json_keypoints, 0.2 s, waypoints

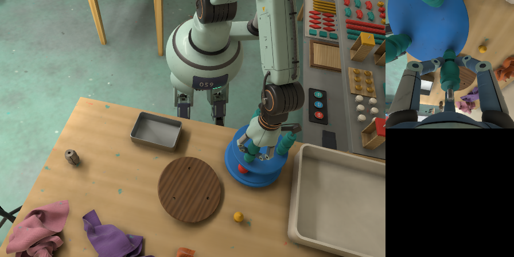R 462 55 201, 1 -2 -100, 84 -55 2, 26, tips 0 -20 146, 18 9 145, -20 11 146. Base. Camera 828 -226 962, -51 12 -85, 13 99 6
{"arm": {"points": [460.6, 57.4, 321.3, 443.3, 67.2, 200.8, 481.4, 42.3, 201.9], "thumb": [0.0, -19.8, 145.9], "index": [17.6, 9.3, 145.4], "middle": [-19.9, 10.9, 146.0]}, "base": [0.0, 0.0, 0.000]}

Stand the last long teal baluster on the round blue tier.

{"arm": {"points": [460.4, 57.2, 317.2, 449.1, 63.3, 196.8, 475.5, 46.0, 197.6], "thumb": [0.0, -14.8, 143.9], "index": [9.6, 8.3, 142.4], "middle": [-9.9, 4.9, 141.0]}, "base": [-0.5, 0.3, 0.000]}
